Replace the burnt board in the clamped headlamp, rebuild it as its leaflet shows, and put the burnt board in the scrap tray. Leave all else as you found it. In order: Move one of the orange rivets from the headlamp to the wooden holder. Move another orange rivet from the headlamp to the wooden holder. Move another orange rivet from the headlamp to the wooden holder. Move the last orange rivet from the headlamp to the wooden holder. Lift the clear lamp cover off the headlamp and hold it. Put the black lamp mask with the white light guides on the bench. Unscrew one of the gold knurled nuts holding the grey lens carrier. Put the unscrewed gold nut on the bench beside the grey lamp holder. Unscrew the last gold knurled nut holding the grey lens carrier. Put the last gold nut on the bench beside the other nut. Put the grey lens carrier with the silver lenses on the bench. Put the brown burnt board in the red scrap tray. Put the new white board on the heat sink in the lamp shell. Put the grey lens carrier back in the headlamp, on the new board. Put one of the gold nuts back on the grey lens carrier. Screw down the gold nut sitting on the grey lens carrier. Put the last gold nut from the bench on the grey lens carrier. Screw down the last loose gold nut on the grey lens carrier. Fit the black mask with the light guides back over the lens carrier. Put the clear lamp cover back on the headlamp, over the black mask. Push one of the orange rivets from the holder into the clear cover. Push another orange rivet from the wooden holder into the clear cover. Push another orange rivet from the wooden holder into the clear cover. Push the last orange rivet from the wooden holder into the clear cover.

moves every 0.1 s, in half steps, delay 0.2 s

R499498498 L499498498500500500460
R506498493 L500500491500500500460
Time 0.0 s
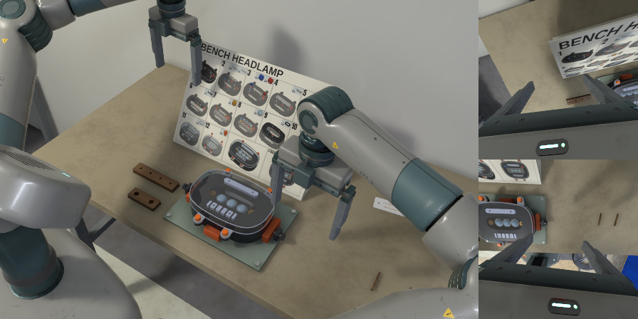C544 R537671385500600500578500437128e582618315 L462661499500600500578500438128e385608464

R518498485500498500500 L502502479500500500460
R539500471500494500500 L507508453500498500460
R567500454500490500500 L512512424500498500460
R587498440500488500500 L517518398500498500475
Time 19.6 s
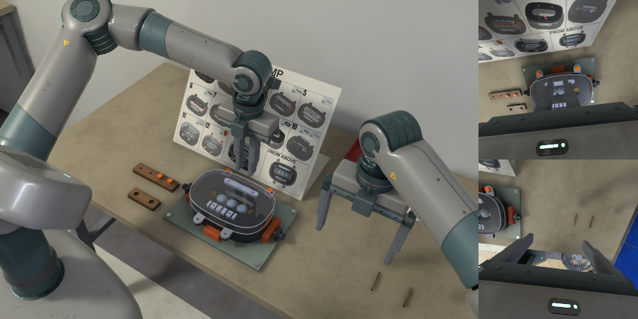C544 R559671370500600500584500446128e587625293 L508682429499600500585501447023e428601453

L547536487
L522554494
L505564498
L499562498
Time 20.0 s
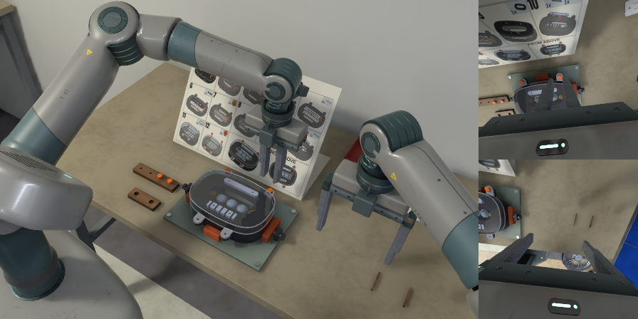C544 R559671370500600500584500446128e587625293 L523684425499600500585501447023e441604448

L497552499e510526508
L497536499e509518505
Le505510502
hold
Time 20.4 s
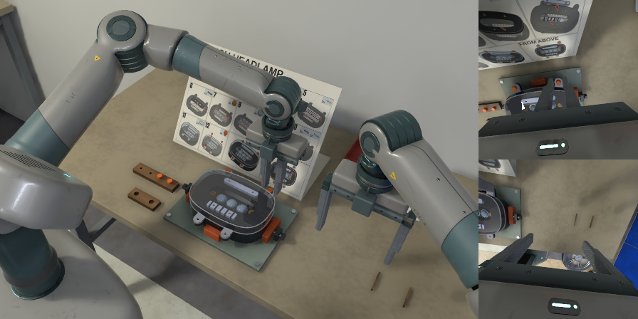C544 R559671370500600500584500446128e587625293 L524693425500600500585500447023e444609449

hold
hold
L498498501500500500477
hold
hold
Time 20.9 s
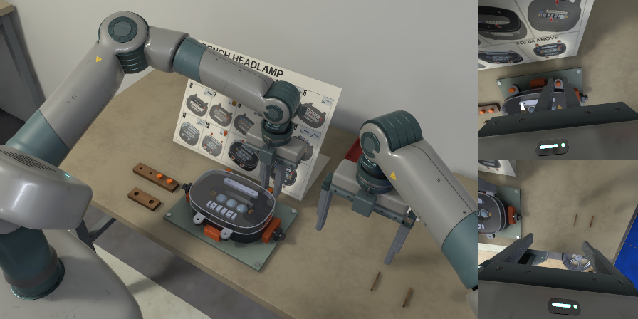C544 R559671370500600500584500446128e587625293 L524696425500600500585500447023e444610449

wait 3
L498486501
L498468501
L497436499
L492414502
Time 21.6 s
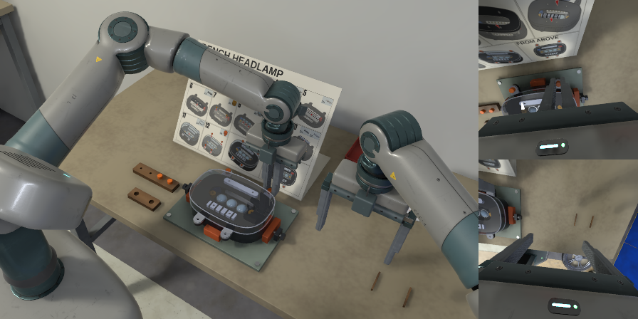C544 R559671370500600500584500446128e587625293 L524696425500600500585500447012e444610449

L468410508e463456497
L438426518e440460512
L403460529e411472532
L379492538e392490547
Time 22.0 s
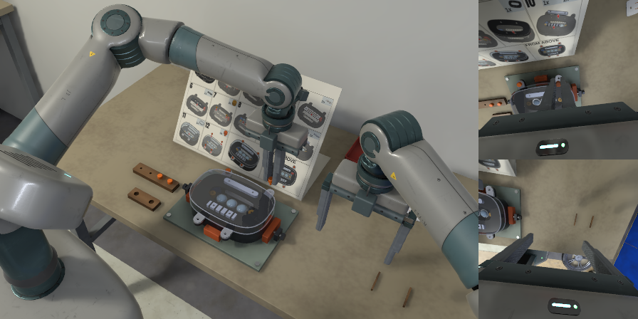C544 R559671370500600500584500446128e587625293 L524686425500600500585500447012e441605448

L366512544e381502552
L362520544e376510550
L361522542e373514545
L359522543e371518539
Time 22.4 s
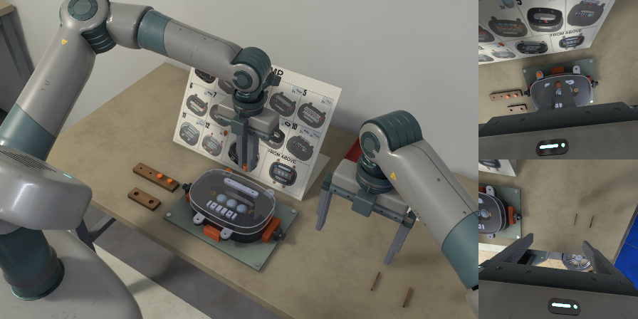C544 R559671370500600500584500446128e587625293 L506680431501600500585500447012e424601455

L359524543e366524535
L360524544e364530529
L359524543e362534521
L361522542e360538516
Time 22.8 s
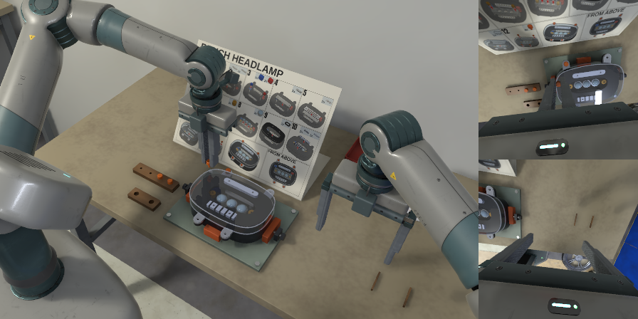C544 R559671370500600500584500446128e587625293 L483684438501600500585499447012e402603461

L361524542e358542508
L367528541
L392548532
L422568522
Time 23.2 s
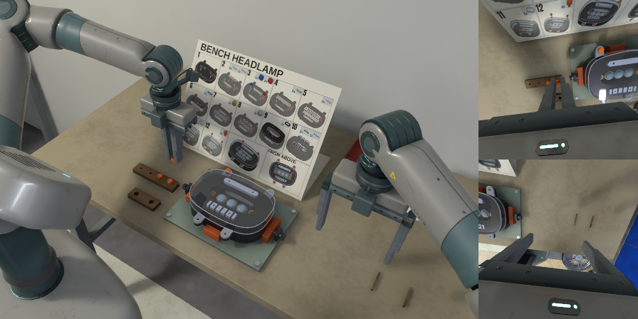C544 R559671370500600500584500446128e587625293 L461688445501600500585499447012e378609464

L457572511
L480558505
L494534501
hold
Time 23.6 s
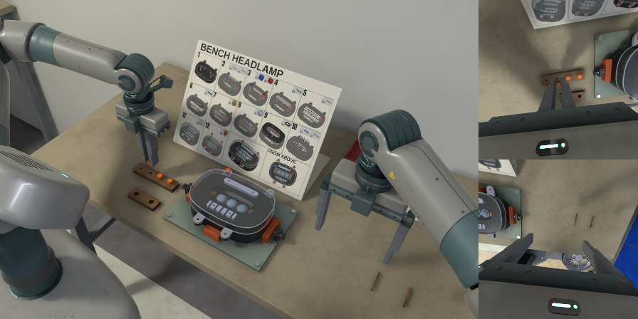C544 R559671370500600500584500446128e587625293 L446698450500600500585500447012e363618465

hold
hold
hold
hold
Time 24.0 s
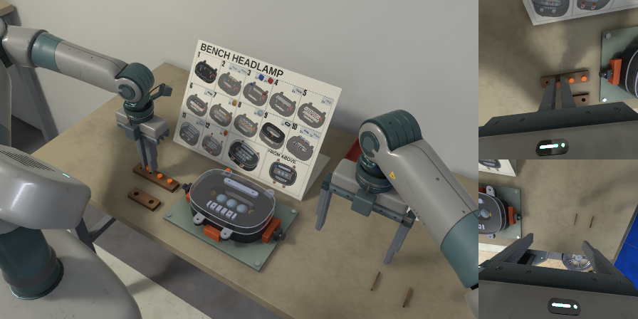C544 R559671370500600500584500446128e587625293 L445702450500600500585500447012e363620466

hold
L501498497
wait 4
L499502498
L500506500
L500512500
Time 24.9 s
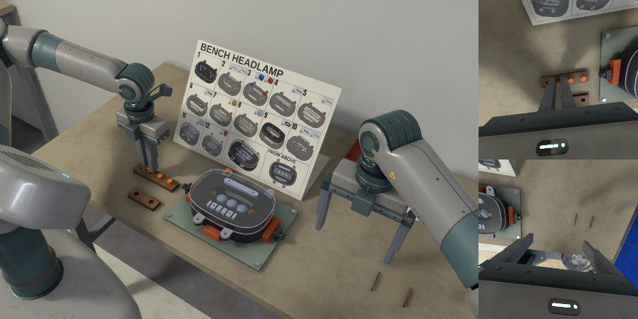C544 R559671370500600500584500446128e587625293 L445702450500600500585500447012e363620466

L500514500
L499514498
L497512497
hold
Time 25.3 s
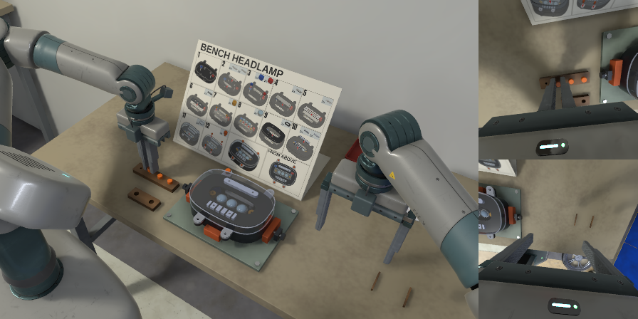C544 R559671370500600500584500446128e587625293 L446704450500600500585500447012e363621466

hold
L499500498
hold
hold
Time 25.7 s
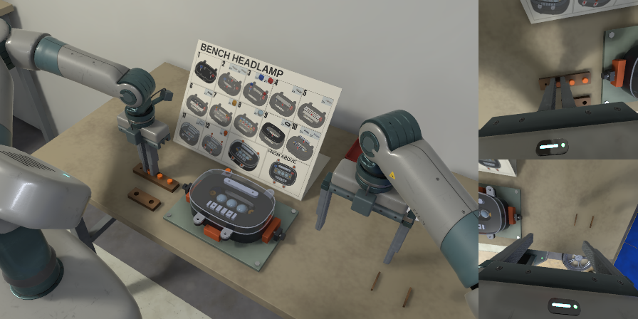C544 R559671370500600500584500446128e587625293 L445706450500600500585500447012e363622466

hold
L500498500500500500511
hold
hold
hold
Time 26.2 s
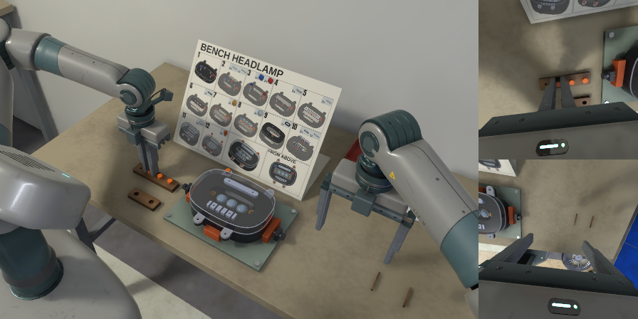C544 R559671370500600500584500446128e587625293 L445706450500600500585500447012e363622466

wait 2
L499492498e502494499
L499480498e500486496
L503456497e501476493
L511430495e508464490
L538418491e536454492
